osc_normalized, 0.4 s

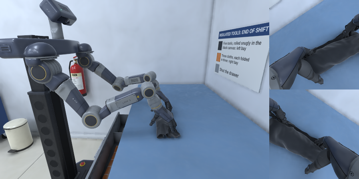R 609 -114 858, -21 17 -96, 98 0 -21, 96, tips 15 -8 124, 21 101 125, 4 103 125, -13 102 122, -28 101 104. L 615 58 860, -21 -17 -96, -98 0 21, 95, tips 15 8 124, 21 -102 126, 4 -102 125, -12 -102 122, -27 -98 106. Base. Camera 553 -802 1282, -11 95 -30, 99 11 -4

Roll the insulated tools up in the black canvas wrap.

[-0.196, -0.002, -0.003, -0.001, -0.021, -0.002, -0.98, 0.000, 0.000, 0.000, 0.000, 0.000, 0.000, 0.002, -0.006, -0.003, 0.000, 0.000, 0.000, 0.000, 0.000, 0.000, -0.199, 0.002, -0.006, 0.000, -0.019, 0.002, -0.96, 0.000, 0.000, 0.000, 0.000, 0.000, 0.000, 0.000, 0.000, 0.000, 0.000, 0.000, 0.000, 0.000, 0.000, 0.000, 0.000, 0.000, 0.000]
